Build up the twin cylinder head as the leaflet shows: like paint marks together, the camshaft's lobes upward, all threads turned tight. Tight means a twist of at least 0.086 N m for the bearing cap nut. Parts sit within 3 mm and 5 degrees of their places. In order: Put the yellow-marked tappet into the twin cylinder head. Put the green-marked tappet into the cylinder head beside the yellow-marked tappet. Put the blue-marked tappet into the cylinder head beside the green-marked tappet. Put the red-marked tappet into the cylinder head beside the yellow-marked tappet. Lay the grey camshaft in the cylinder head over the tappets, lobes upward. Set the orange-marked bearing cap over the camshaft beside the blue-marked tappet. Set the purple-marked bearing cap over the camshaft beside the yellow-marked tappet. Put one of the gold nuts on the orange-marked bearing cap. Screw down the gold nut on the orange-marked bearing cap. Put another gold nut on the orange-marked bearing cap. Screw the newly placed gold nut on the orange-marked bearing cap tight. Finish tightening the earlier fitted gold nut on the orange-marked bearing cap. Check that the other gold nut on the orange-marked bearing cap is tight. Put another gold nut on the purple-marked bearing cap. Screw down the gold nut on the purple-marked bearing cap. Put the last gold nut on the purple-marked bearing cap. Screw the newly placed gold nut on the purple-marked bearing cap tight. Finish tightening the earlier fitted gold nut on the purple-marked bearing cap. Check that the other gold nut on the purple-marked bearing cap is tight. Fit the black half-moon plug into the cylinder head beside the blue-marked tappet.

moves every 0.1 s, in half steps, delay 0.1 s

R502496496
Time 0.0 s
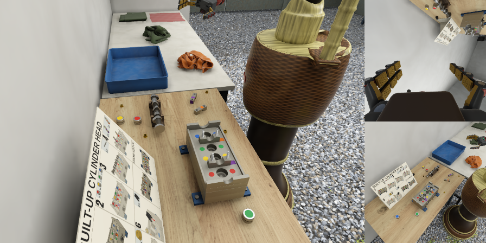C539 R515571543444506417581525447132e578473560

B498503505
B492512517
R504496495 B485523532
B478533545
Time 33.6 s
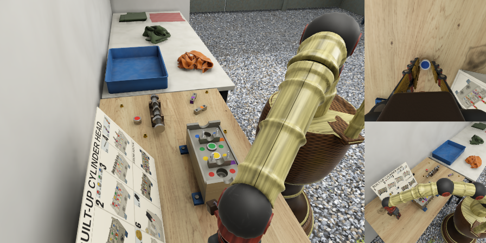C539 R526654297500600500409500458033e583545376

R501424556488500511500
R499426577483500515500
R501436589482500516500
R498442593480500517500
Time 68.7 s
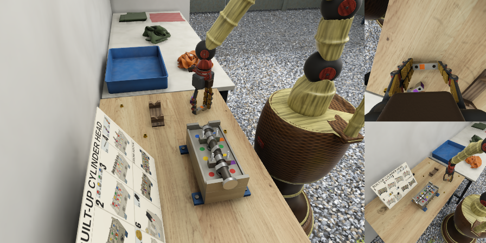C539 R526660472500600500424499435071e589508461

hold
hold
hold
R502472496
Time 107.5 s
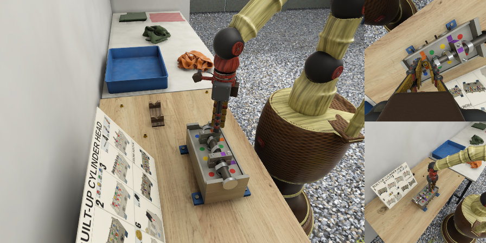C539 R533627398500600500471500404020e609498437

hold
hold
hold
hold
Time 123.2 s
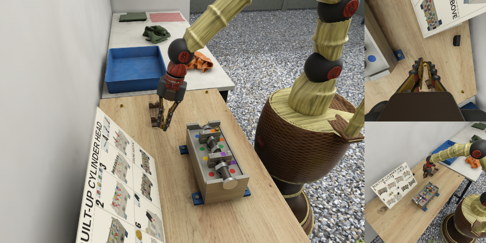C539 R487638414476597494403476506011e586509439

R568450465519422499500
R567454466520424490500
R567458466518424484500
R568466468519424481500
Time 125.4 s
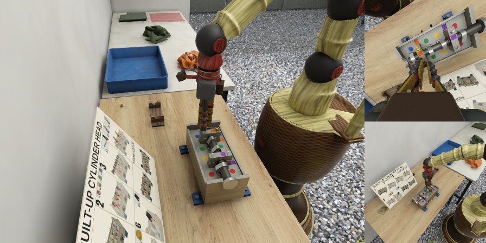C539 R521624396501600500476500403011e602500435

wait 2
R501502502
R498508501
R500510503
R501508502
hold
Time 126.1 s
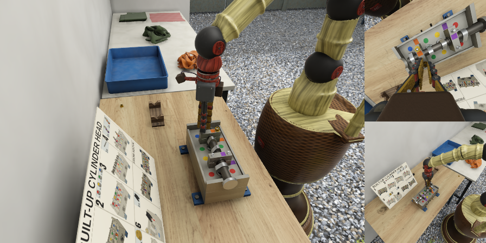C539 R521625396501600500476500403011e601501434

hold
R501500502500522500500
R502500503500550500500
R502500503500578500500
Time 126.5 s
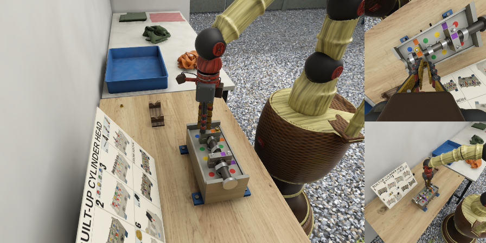C539 R521626396501600500470500404011e601501434

R501500504500598500500
R501500504500610500500
R501500504500612500500
R501500504500612500500
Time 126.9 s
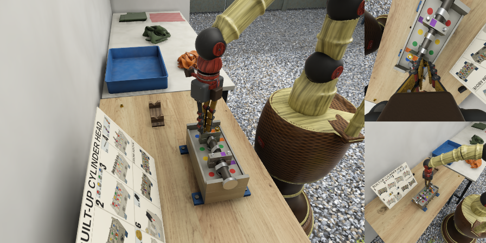C539 R521626396500600500418500443011e601501434

R502498503500612500500
R502498503500612500500
R502498503499612498500
R504498505499612498500
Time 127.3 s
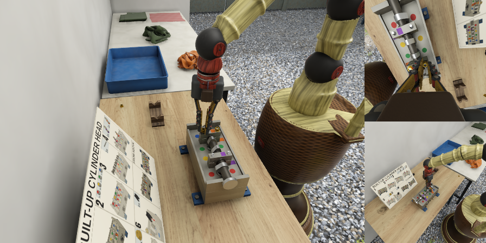C539 R521626396500600500402500521011e601501434

R504498505500612500500
R504498505500612500500
R504498505500610500500
R502498503500610500500
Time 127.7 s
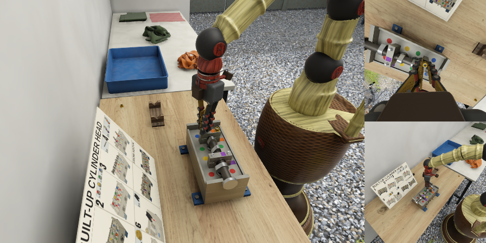C539 R521626396500600500449500586011e601501434

R502498503499612498500
R504498502499612498500
R504498502500610500500
R504498502500610500500
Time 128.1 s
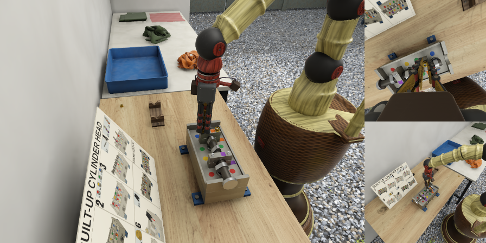C539 R521626396500600500527500596011e601501434

R504498502500612500500
R504498502499612498500
R504498502499610498500
R504498502500610500500
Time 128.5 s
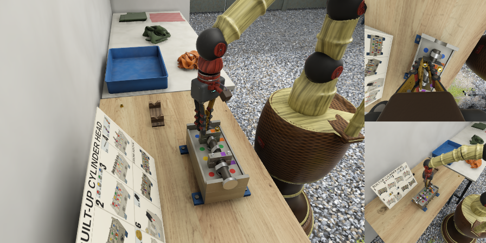C539 R521626396500600500589500546011e601501434

R503498500500612500500
R501498502499612498500
R501498502499608498500
R501498502500588500500
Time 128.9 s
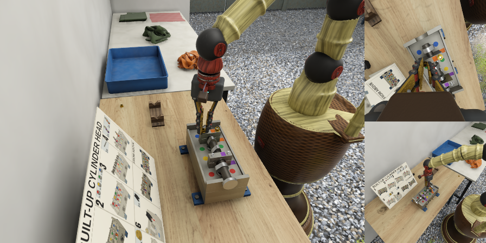C539 R521626396500600500594500467011e601501434

R501498502500564500510
R501498502500536500509
R501498502500510500500
R501498502500470500500
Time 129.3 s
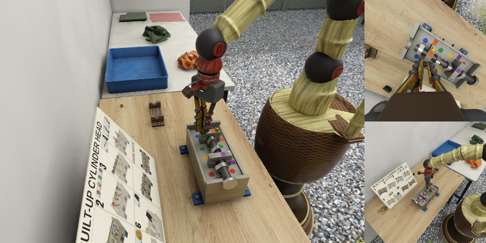C539 R521626396500600500567500426011e601501434

R502496503500432500500
R502496503500404500500
R502496503500392500500
R501496502500388500500
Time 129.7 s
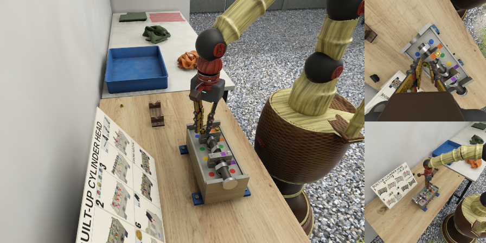C539 R521626396500600500592500460020e601501434

R501496502500388500500
R501496502500388500500
R501496504500386500500
R501496504498386501500
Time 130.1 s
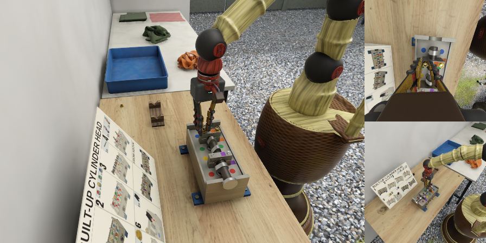C539 R521626396500600501592500540020e601501434

R502496503498386501500
R501496502500388500500
R501496502500388500500
R501498502500386500500
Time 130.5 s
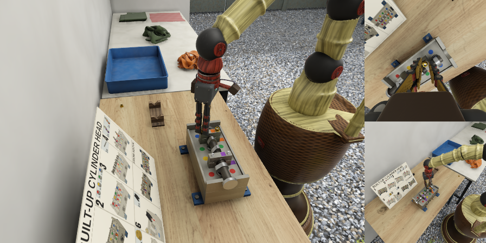C539 R521626396500600500532500595020e601501434

R502498503500386500500
R501496504500388500500
R500496503500388500500
R501496502500386500500
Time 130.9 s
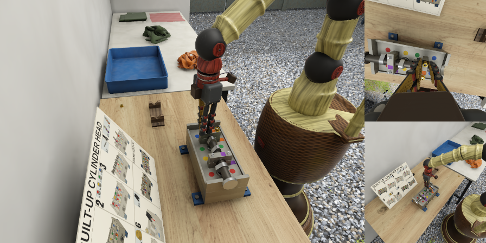C539 R521626396500600500452500587020e601501434

R501496502498386501500
R502496503498386501500
R501498504501388502500
R501498504501388502500
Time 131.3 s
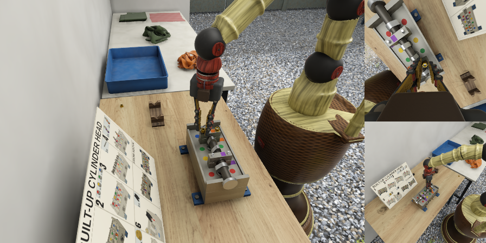C539 R521626396501600499403501523020e601501434

R501496502500386500500
R501496502500386500500
R501496502498390501500
R502496503498398501500
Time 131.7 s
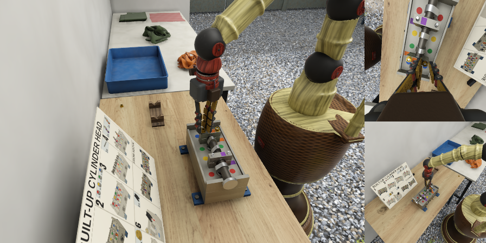C539 R520626396501600500412501452020e600501434

R502496503500412500480
R501496502500446500500
R501498502500478500500
R502498503500494500500
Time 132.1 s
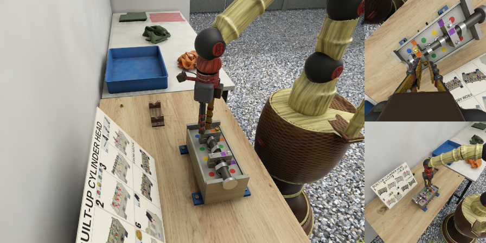C539 R520626396501600500465500406020e600501434

hold
R501496502
hold
hold
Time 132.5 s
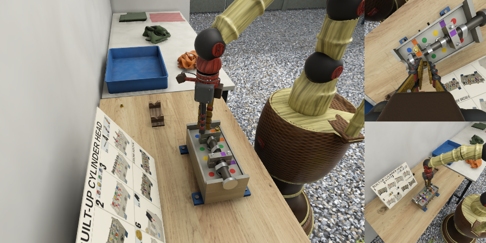C539 R520626396501600500468500405013e600501434

hold
R502496503500536500500
R502496503500572500500
R504496505500596500500
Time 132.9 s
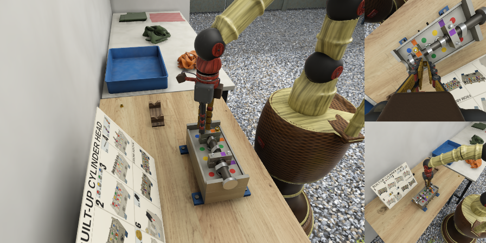C539 R520626396501600500459500409012e600501434

R504496505500608500500
R504496505500612500500
R504496505500612500500
R504496505500614500500
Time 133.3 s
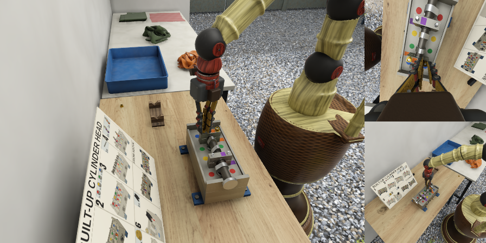C539 R521626396500600500407500462012e601501434

R505496504500614500500
R504496502499612498500
R504496502499612498500
R504496502499614498500
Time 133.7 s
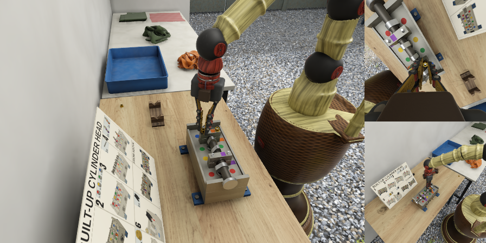C539 R521626396500600500410500543012e601501434

R504496502500614500500
R504496502500614500500
R504496502499612498500
R504496502499612498500
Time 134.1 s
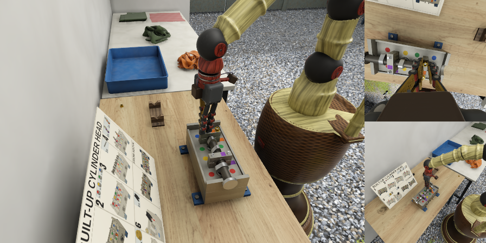C539 R521626396500600500471500596012e601501434

R503496500499614498500
R503496500500614500500
R503496500500614500500
R501496502500612500500
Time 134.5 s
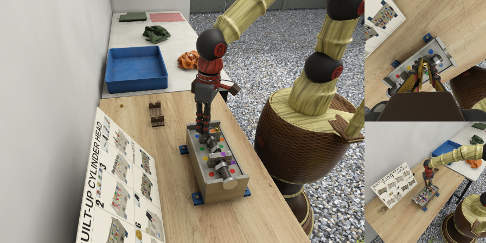C539 R521626396500600500551500586012e601501434

R501496502499612498500
R501496502499614498500
R501496502500614500500
R501496502500614500500
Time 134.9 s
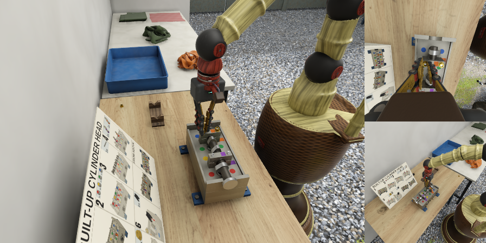C539 R521626395500600500595500530012e601501434

R501496502500612500500
R501496502500602500500
R502496503500586500510
R502496503499554498508
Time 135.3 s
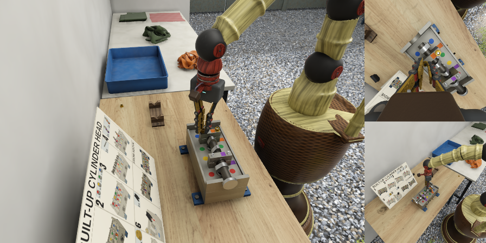C539 R521626395500600500583500444012e601501434

R502496503499518498500
R502496503500470500500
R502496503500432500500
R501496502500406500500
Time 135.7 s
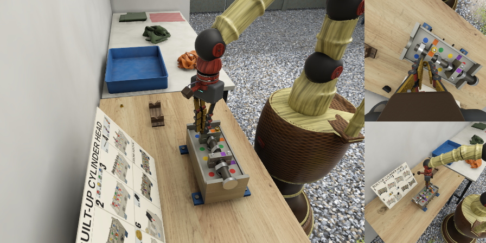C539 R521626396500600500573500432016e601501434

R500496503500392500500
R500498503500388500500
R502498503500388500500
R502496503498386501500
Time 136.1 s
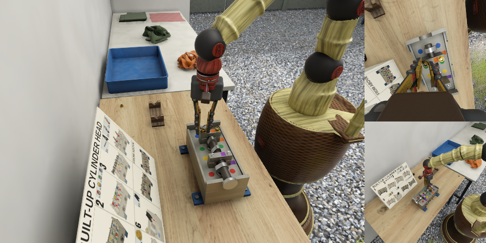C539 R520626396501600500600499500020e600501434

R502496503498386501500
R502496503500386500500
R501496502500388500500
R501496502500388500500
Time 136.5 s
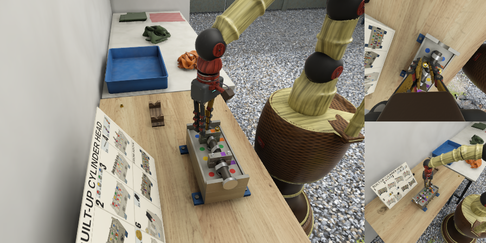C539 R521626396500600500567500574020e601501434

R502498503500386500500
R502498503498386501500
R500496503498388501500
R500496503500388500500
